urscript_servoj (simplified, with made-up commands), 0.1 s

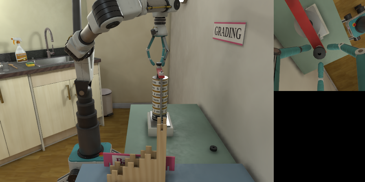R joints 136 50 -116 99 -64 94 104, 486 -214 350, 0 0 -100, -50 87 0, 49, tips 0 -30 199, 26 14 199, -27 20 200. Torso joints 301. Base. Camera 355 -1304 569, 0 95 -33, 100 -1 -2
servoj([2.3810, 0.8767, -2.0284, 1.7290, -1.1137, 1.6373, 1.8128])
rq_move(183)
set_thumb([0.000, -0.030, 0.199])
set_index([0.026, 0.014, 0.199])
set_middle([-0.027, 0.020, 0.200])
set_torso([0.301])
set_base([0.000, 0.000, 0.0000])

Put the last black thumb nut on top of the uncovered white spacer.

servoj([2.3820, 0.8808, -2.0282, 1.7304, -1.1147, 1.6378, 1.8099])
rq_move(185)
set_thumb([0.000, -0.030, 0.200])
set_index([0.026, 0.015, 0.199])
set_middle([-0.027, 0.015, 0.200])
set_base([0.000, 0.000, -0.0006])
